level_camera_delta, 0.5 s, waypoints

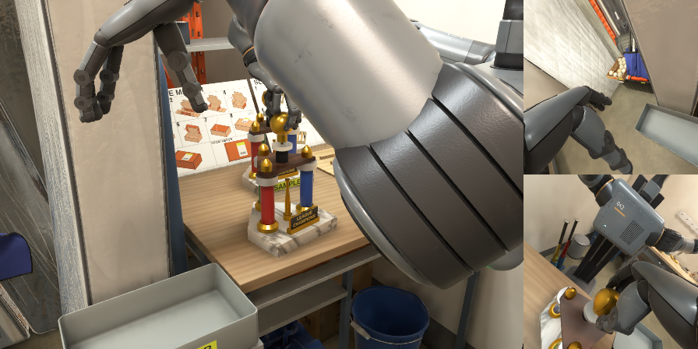R 40 235 887, 1 100 -1, 60 -2 -80, 47, tips 17 12 124, 26 76 125, 6 75 125, -14 43 56. L -138 101 478, 1 100 1, 100 -1 1, 96, tips 17 13 122, 29 -106 123, 6 -107 125, -18 -107 121. Base. Camera 509, -1 38 93, 100 3 0

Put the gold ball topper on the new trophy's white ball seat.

R499504499499500501486t502512499i500494499m500494498r500499500 L500500499500500500500 B500500500
